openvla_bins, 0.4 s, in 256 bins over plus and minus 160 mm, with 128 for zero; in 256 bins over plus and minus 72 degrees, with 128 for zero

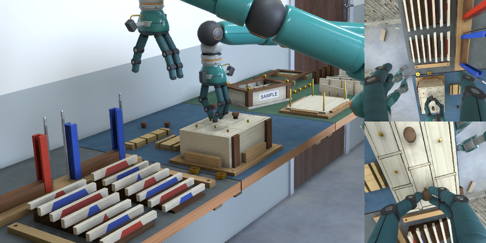R 94 -22 1744, 6 97 24, 67 14 -73, 11, tips 0 -14 145, 12 13 146, -12 14 147. L -66 -127 1470, 4 96 27, -70 -16 69, 126, tips 0 75 145, 12 -74 147, -12 -74 147. Base. Camera 598, -5 -96 -27

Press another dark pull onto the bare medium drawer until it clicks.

128 133 131 128 128 128 0 128 128 128 128 128 128 128 128 128 128 128 128 128 128 128 255 128 128 128 128 128 128 128 128 128 128 128 128
